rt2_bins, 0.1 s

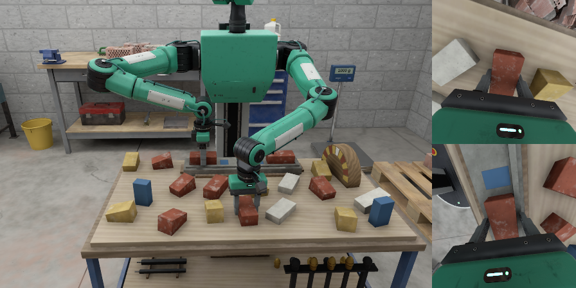R 401 -158 72, 0 0 -100, 100 -1 0, 70. L 697 -25 40, -1 0 -100, 8 -100 0, 52. Base. Camera 1513 -155 661, -90 4 -43, 4 100 0

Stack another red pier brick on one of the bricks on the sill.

0 128 128 129 128 128 128 93 128 128 130 129 129 128 158 128 128 128
